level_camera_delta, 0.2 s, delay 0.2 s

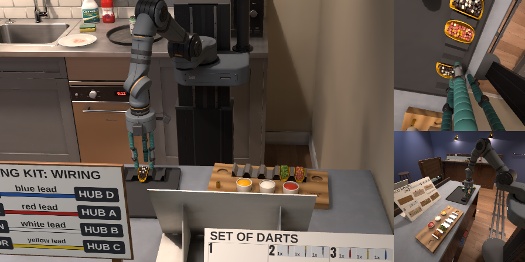R -211 989 1600, 0 100 0, -83 0 56, 43. Base. Camera 1917, -1 48 88, 100 3 0

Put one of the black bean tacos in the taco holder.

R500500500500500500492 B500500500
